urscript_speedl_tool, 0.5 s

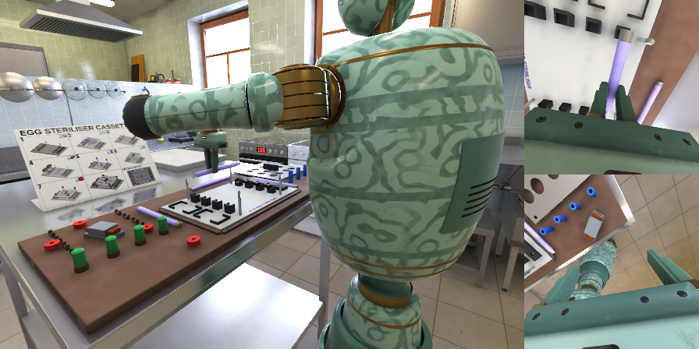R 304 82 1045, 0 100 0, 84 0 55, 110. L -170 200 834, 0 100 0, -79 0 61, 15. Base. Camera 323, -1 26 97, 100 3 0

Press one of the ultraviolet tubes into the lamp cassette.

speedl(in_tool([0.000, 0.000, 0.000, 0.00, 0.00, 0.00]), a=5) # right
rq_move(0) # right
speedl(in_tool([0.000, -0.001, 0.032, -0.01, 0.00, -0.01]), a=5) # left
rq_move(255) # left
set_base([0.000, 0.000, 0.000])
